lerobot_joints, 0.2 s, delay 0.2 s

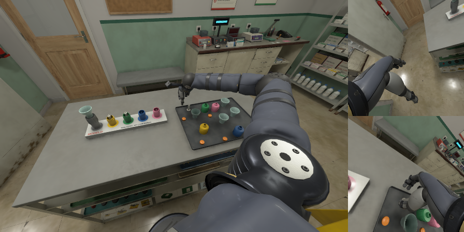R joints 87 76 -99 96 53 -60 69, 557 -499 103, 1 0 -100, 82 -58 0, 40, tips 15 19 125, 24 75 125, 6 74 125, -10 40 66, -22 39 59. L joints -30 68 72 118 84 -98 7, 349 505 295, 0 0 -100, -100 0 0, 96, tips 15 12 123, 21 -106 124, 4 -106 125, -13 -107 122, -28 -104 102. Torso joints 730. Base. Head -41 45. Camera 112 -53 584, 54 -46 -70, -65 -76 0
{"right_j1.pos": 87.1, "right_j2.pos": 75.5, "right_j3.pos": -99.1, "right_j4.pos": 96.1, "right_j5.pos": 52.8, "right_j6.pos": -60.3, "right_j7.pos": 69.1, "right_grip.pos": 42, "right_thumb_x.pos": 15.1, "right_thumb_y.pos": 19.4, "right_thumb_z.pos": 124.6, "right_index_x.pos": 23.6, "right_index_y.pos": 74.7, "right_index_z.pos": 125.4, "right_middle_x.pos": 5.8, "right_middle_y.pos": 74.1, "right_middle_z.pos": 125.3, "right_ring_x.pos": -10.0, "right_ring_y.pos": 39.9, "right_ring_z.pos": 66.0, "right_little_x.pos": -21.7, "right_little_y.pos": 39.3, "right_little_z.pos": 59.1, "left_j1.pos": -29.6, "left_j2.pos": 67.8, "left_j3.pos": 72.2, "left_j4.pos": 118.1, "left_j5.pos": 84.3, "left_j6.pos": -97.6, "left_j7.pos": 6.9, "left_grip.pos": 100, "left_thumb_x.pos": 15.0, "left_thumb_y.pos": 12.0, "left_thumb_z.pos": 123.1, "left_index_x.pos": 21.1, "left_index_y.pos": -105.7, "left_index_z.pos": 124.2, "left_middle_x.pos": 4.0, "left_middle_y.pos": -106.2, "left_middle_z.pos": 125.3, "left_ring_x.pos": -12.6, "left_ring_y.pos": -106.9, "left_ring_z.pos": 121.5, "left_little_x.pos": -28.2, "left_little_y.pos": -104.4, "left_little_z.pos": 102.2, "t1.pos": 729.8, "forward.pos": 0.0, "left.pos": 0.0, "turn_left.pos": 0.0, "pan.pos": -40.6, "tilt.pos": 44.7}

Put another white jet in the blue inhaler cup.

{"right_j1.pos": 84.1, "right_j2.pos": 80.1, "right_j3.pos": -99.2, "right_j4.pos": 92.7, "right_j5.pos": 54.1, "right_j6.pos": -53.5, "right_j7.pos": 63.6, "right_grip.pos": 42, "right_thumb_x.pos": 15.3, "right_thumb_y.pos": 19.5, "right_thumb_z.pos": 124.6, "right_index_x.pos": 24.0, "right_index_y.pos": 74.9, "right_index_z.pos": 125.0, "right_middle_x.pos": 5.8, "right_middle_y.pos": 74.2, "right_middle_z.pos": 125.2, "right_ring_x.pos": -10.0, "right_ring_y.pos": 40.1, "right_ring_z.pos": 65.4, "right_little_x.pos": -21.5, "right_little_y.pos": 39.3, "right_little_z.pos": 59.2, "left_j1.pos": -29.6, "left_j2.pos": 67.8, "left_j3.pos": 72.1, "left_j4.pos": 118.1, "left_j5.pos": 84.2, "left_j6.pos": -97.5, "left_j7.pos": 6.9, "left_grip.pos": 100, "left_thumb_x.pos": 15.0, "left_thumb_y.pos": 12.0, "left_thumb_z.pos": 123.1, "left_index_x.pos": 21.1, "left_index_y.pos": -105.7, "left_index_z.pos": 124.2, "left_middle_x.pos": 4.0, "left_middle_y.pos": -106.2, "left_middle_z.pos": 125.3, "left_ring_x.pos": -12.6, "left_ring_y.pos": -106.9, "left_ring_z.pos": 121.5, "left_little_x.pos": -28.2, "left_little_y.pos": -104.4, "left_little_z.pos": 102.2, "t1.pos": 729.8, "forward.pos": 0.1, "left.pos": 0.0, "turn_left.pos": 0.0, "pan.pos": -40.6, "tilt.pos": 44.7}
